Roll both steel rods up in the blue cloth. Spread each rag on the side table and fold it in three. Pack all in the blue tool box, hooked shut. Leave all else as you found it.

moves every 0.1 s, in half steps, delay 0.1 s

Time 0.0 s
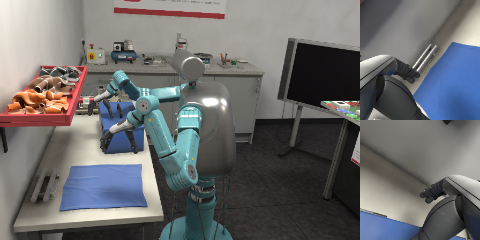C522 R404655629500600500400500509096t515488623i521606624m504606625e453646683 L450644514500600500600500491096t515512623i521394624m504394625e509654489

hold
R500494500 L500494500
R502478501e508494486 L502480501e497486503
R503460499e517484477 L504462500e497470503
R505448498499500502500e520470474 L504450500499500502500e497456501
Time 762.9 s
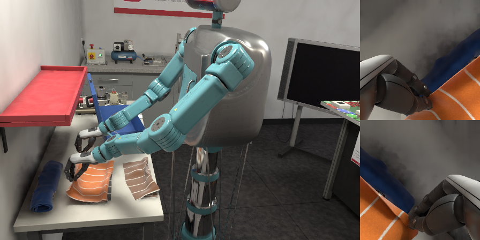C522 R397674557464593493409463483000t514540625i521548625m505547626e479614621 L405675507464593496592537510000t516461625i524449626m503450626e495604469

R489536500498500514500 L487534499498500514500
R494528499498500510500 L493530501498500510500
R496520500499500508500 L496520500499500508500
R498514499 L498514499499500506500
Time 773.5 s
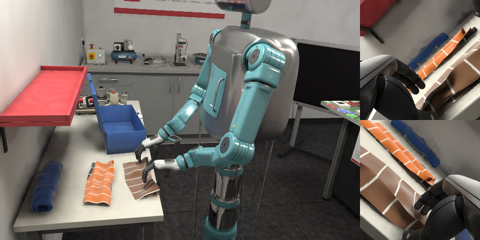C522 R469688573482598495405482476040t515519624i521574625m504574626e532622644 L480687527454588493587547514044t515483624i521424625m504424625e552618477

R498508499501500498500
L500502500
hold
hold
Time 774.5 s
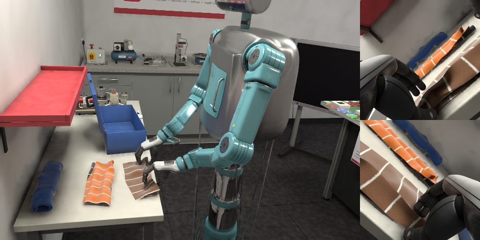C522 R469690573483599496404483476031t515524624i521570625m504569626e531622642 L480688527454588493587547514034t515477624i521428625m504428625e552618478

Rt500504500i500496500m500494500 Li500504500m500505500
R498502499t500504500i500496500m500494500 Lt500496500i500504500m500505500
Rt500504500i500496500m500494500 Lt500496500i500504500m500505500
Rt500504500i500496500m500494500 Lt500496500i500504500m500505500
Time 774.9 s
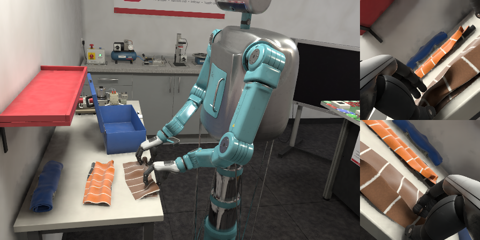C522 R468690572483599496404483476020t515528624i521566625m504562626e531622642 L480688527454588493587547514025t515474624i521433625m504434625e551618479

Rt500504500i500496500m500494499 Lt500496500i500504500m500505500
Rt500505500i500495500m500494499 Lt500496500i500504500m500505500
Rt500505500i500495500m500494500 Lt500496500i500504500m500505500
R499500502t499505500i500495500m500495500 Lt500496500i501504500m500505500
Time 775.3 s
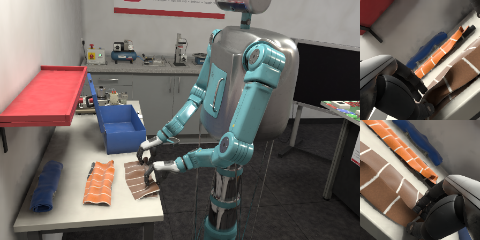C522 R468690572483599496404483476009t516533624i521561625m504555625e531622642 L480688527454588493587547514015t515469624i521437625m504440625e551618479

Rt499505500i500495500m500495500 Lt500496500i501504500m500505500
Rt500505500i500495500m500494500 Lt500496500i500504500m500505500
Rt500505500i500495500 Lt500496500i500504500m500505500
Rt500507500i500494500 Lt500496500i500504500m500506500
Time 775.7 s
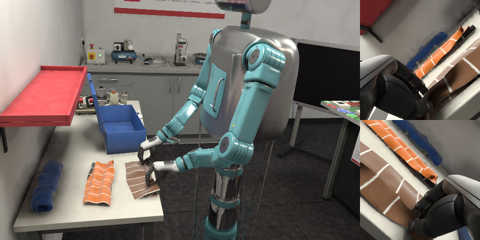C522 R468690573483599496404483476001t515537625i521555626m504550626e531622642 L480688527454588493587547514005t516464624i521442625m504446626e551618479

Rt500505499i500493499 Lt499495500i500504500m500506500
Rt500504498i500492498 Lt499495500i500505500
Rt501510497i500494498m501495497 Lt499495500i500505500
Rt501515496i499493498m501494497 Lt500493500i500506500m500503499
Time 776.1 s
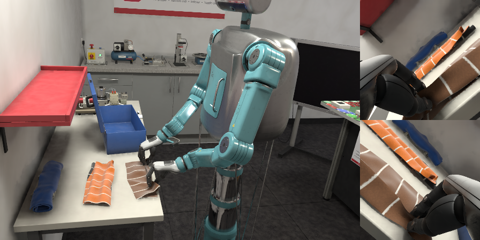C522 R468690573483599496404483476000t515535626i521551626m503550627e531622642 L480688527454588493587547514000t515461625i521446626m504451627e551618479

Rt501519495i499492497m501493497 Lt500492499i500506499
Rm501493496 Lt500493498i499505498m501504498
Lt500487496i499509497m501505497
Lt501483495i498512496m501506497
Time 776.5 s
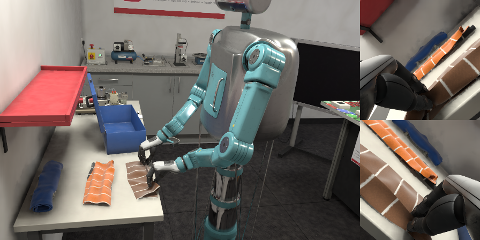C522 R468690573483599496404483476000t515536626i521550625m504551628e531622642 L480688527454588493587547514000t515461626i522447626m504451627e551618479

Lt501483495
hold
hold
hold
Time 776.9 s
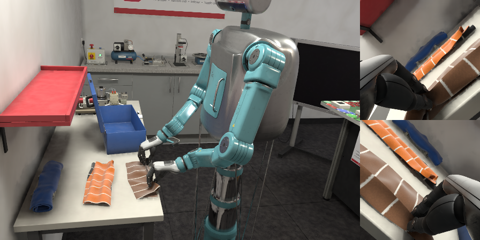C522 R468690573483599496404483476000t515536626i521550625m505551628e531622642 L480688527454588493587547514000t515460626i521447626m504451627e551618479

hold
Rt502520493i499492496m500491495 Lt501481494i499513495m501507496
Rt502524491i499489495m500489494 Lt501477492i498516494m501508496
Lt501476491m500509495
Rt502525491 Lm500509495
Li499517493
hold
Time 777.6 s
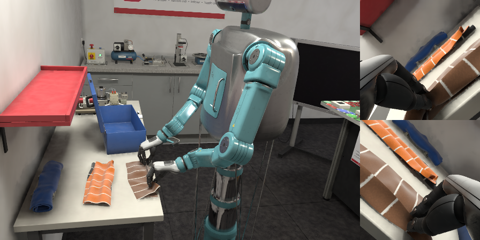C522 R468690573483599496404483476000t515536626i522548625m503551628e531622642 L480688527454588493587547514000t515460626i520447626m503451627e551618479

hold
R500494500498500504500 L498496499499500502500i492512495
R498488499499500508500e499498506 L498490499e493496497
R498484499498500510500 L496484498498500504500
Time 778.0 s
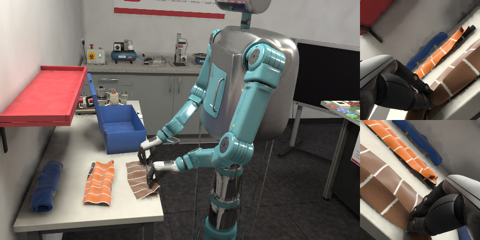C522 R468690573483598496404483476000t515536626i522548625m503551628e532622642 L480688527454588493587547514000t515459626i527451625m504451627e552618479

R496480498497500512500 L494482499499500506500i496514494
R496478500495500515500 L490480498499500508500i497515494
R491476500496500518500 L490476498499500508500
R491476500496500518500 L488478497499500508500
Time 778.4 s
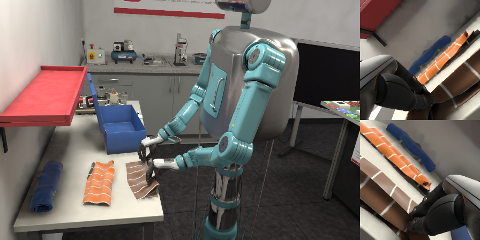C522 R467686572474596493407473477000t515536626i522548625m503551627e533622644 L478684527450586492585551513000t513458626i520448626m503451626e551618477

R489476500496502518500 L486480496499500508500
R487478499496502518500 L486480496498500510500
R486480498495500517500 L485480495498500510500
R484482497495500517500 L482482496498500510500
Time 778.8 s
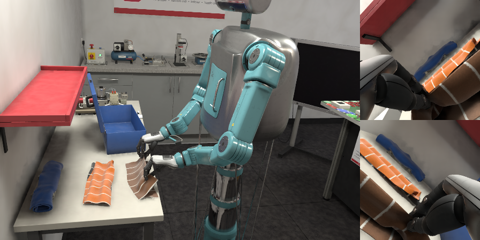C522 R464680572461592491411460478000t515536626i522548625m503551627e535622644 L475680526445583491582556513000t513459626i519447626m503451626e550617477

R481482498496500518500 L480484496498500510500
R481484498496500518500 L478486495498500510500
R480486496496500520500 L476486494500500511500
R477488497496500520500 L476490494499500513500
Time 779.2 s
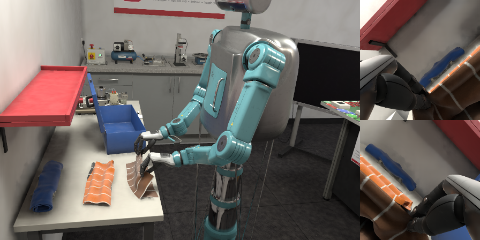C522 R460676571450586488417449480000t515536626i522548625m503551627e536623644 L471676526439579490578562512000t514459626i519447626m503451626e549617477

R476490496495500517500 L475492493497500512500
R474492495495500517500i498491496 L471492492497500512500e482496507
R472494494496500518500 L469494491498500510500
R474498495497500516500 L473496492498500510500
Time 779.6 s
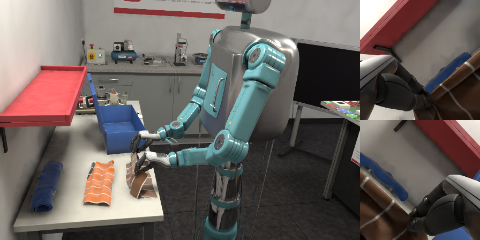C522 R455674570439578485424437482000t515536626i522548625m503551627e535623641 L465674524432573489572568511000t514459626i519448626m503451626e546616479

R478498495497500512500 L478498495499500508500
R486500498499500508500 L484498497499500506500
R490498498498500505500 L488500497
L495500498
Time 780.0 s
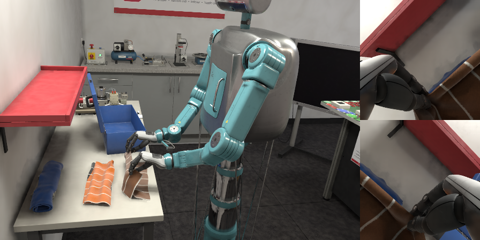C522 R450673569432571483431430483000t516537626i523550626m503550627e532623638 L460673523428569488568573510000t514459626i519448626m504452626e544616481

R498500499500500500500
hold
hold
hold
R506502501 L504502500499500502500
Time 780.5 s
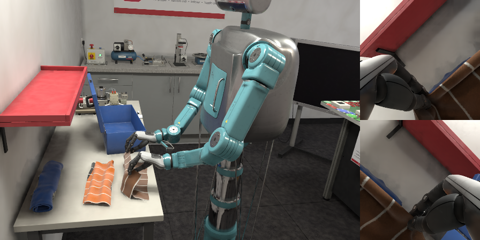C522 R449673569431571483431429483000t516538626i523550626m503550627e531623637 L459673523428568488568573510000t514459626i519448626m504452626e543616481

R513504501499500502500 L509504500
R519508502498498504500 L515506500500498504500
R523512502500498504500 L521508498500496504500
R528516501500498504500 L522510499499496506500
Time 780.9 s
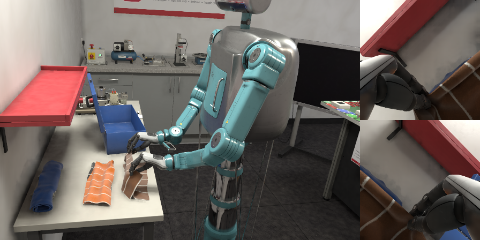C522 R452674569430569482433428483000t516538626i523550626m503550627e532623638 L462674523427567488566574511000t514459626i519448626m504452626e544617481

R530516500499498506500 L523512497499496506500
R530518500 L523516497
R530520500499498502500 L522516499499496502500
R529520500500496500500 L521518498499496502500
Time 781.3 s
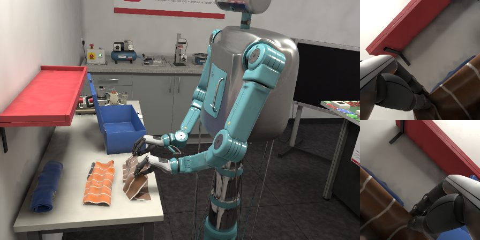C522 R458678569428567481435426482000t516538626i523550626m503550627e535624637 L466676522425564486563576512000t514459626i519448626m504452626e547619483

R526522501500496500500 L521520496499496502500
R526522501500496500500 L519522495
R527524499500496500500 L517524496500496500500
R524524500 L515526496501496498500
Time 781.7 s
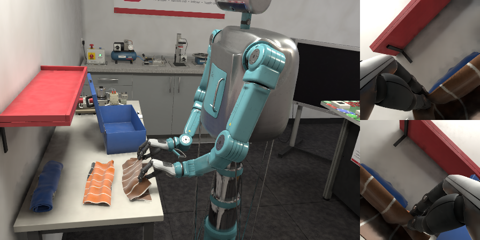C522 R464682568429567479436426481000t516538626i523550626m503549627e536624637 L471681522425564484562577514000t514459626i519448626m504452626e549620486

R522524501501498498500 L513526495500496496500
R520522500 L511524496500498496500
R515520500501498498500 L508522497502498496500
R511514500501498498500 L505516498
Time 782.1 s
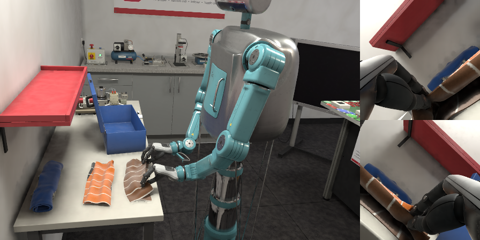C522 R469687568430567478436426480000t516538626i523551626m503549626e538625635 L473686521426565482564576515000t514459626i519448626m504452626e551622490

R505510502 L503510499499498497500
hold
L501502498
R500500500 L501500498500500500500
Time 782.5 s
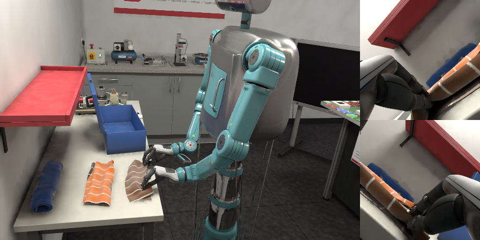C522 R470689568430568477436426479000t516539626i523551626m503549626e538625634 L474688521428566482565575516000t514459626i519448626m504452626e551622492

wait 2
R502500501
R504500502 L501500498
R508500501 L503502499
R513502501 L506502501
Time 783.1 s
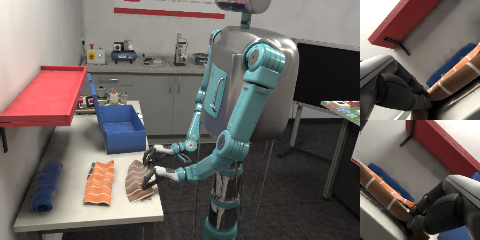C522 R470689568430568477435427479000t516539626i523551626m503549626e538625634 L474688521427566482565575516000t514459626i519448626m504452626e551622491

R513502501501500498500 L506502501
R513500501 L506502501501500498500
R510500502 L504502502
R508502501 L504502502
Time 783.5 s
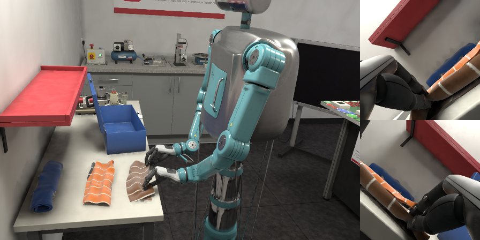C522 R473689568431569478435427479000t516539626i523551626m503549626e540625634 L475688521428567482565574516000t514459626i519448626m504452626e552622491

hold
hold
R500498500 L500498500
R500492500t501519493i497491496m501495497 L500492500t503481493i501513495m501505496
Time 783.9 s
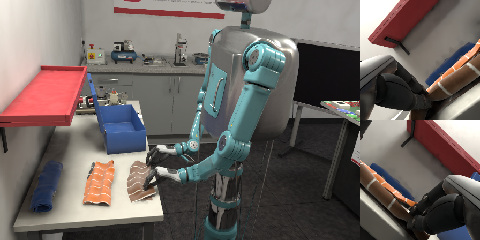C522 R474689568431569478435427479000t516539626i523551626m503549626e540625635 L476689521428567482565574516000t514459626i519448626m504452626e552622491

R500488500t500505497i498504500m501506499 L501488498t502496498i502500499m500493499
R502486501t500490499i500515500m501514500 L501488498t501512499i501487501m501485500
R504490502t500485499i499516500m501516499 L502490501t501514499i499483501m501483500
R502494501t499483500i499517499m501515499 Lt501516498i499481499m501486499
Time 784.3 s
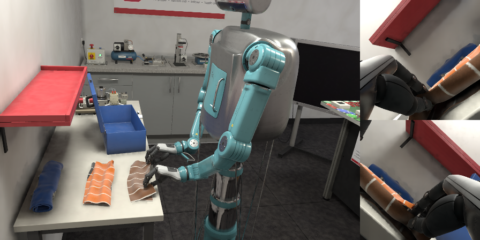C522 R474687568431569478435427479007t516537624i522559626m504558626e541625636 L476686521428567482565574516006t515464625i521444627m504442626e553622489

Rt500491500i499508500 L502498501t500510499i500489498m500491499
Rt500497500m500504500 Lt500504500i500497499
Ri500499500
hold
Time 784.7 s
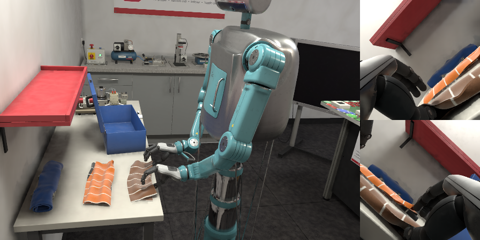C522 R474686568431569478435427479031t515524624i521570626m504569625e541625637 L476686521428567482565574516031t515476625i521430626m504430625e553622489

L502500501
R504500500 L505500502e495498496
R510500502501500498500 L512500503501502498500e498498490
R516498503502502496500 L518498504502502496500
R518498504500504496500 L524498504502504496500
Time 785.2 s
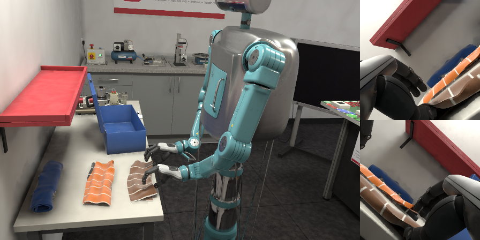C522 R475686569431569478434428479030t515524624i521569625m504569625e542625638 L478686522428567483566574516031t515476625i521431626m504430625e553622488

R516498503500502496500 L528498506501504494500
R514498504502502496500 L531498505501502492500
R512498503502502496500 L527498503501502494500
R510498502502502496500 L522498501500502496500
